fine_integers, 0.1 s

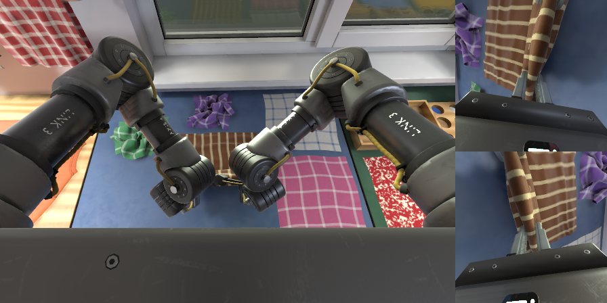R 374 -38 816, 49 20 -85, 86 4 51, 18. L 366 91 815, 51 -15 -85, -86 -4 -50, 18. Base. Head 0 62. Camera 114 -1 1474, 47 0 -88, 0 -100 0
37368,-3844,81590,18842,20853,7311,1815,36571,9058,81543,-19788,19723,-6991,1763,0,0,0,-14,10811

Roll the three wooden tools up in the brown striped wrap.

37215,-3752,81563,18908,20904,7233,4024,36492,9059,81633,-19837,19763,-6928,3962,-1,1,3,-42,10815
